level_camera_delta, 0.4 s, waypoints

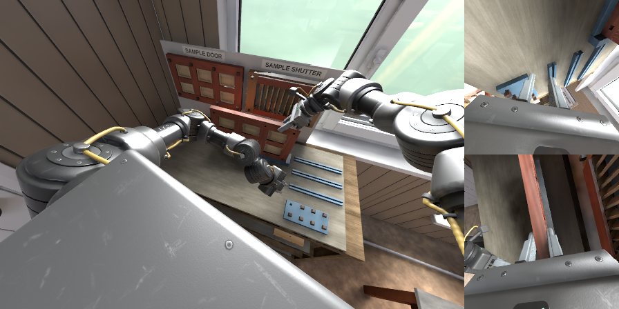R 215 470 485, -47 87 18, 36 0 93, 22. L 217 632 277, 61 79 6, 57 -50 65, 28. Base. Head 34 54. Camera 708, 0 81 58, 100 0 0

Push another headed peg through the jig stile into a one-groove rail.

R500508500499500500478 L531493445467487496500 B500500500 E500500
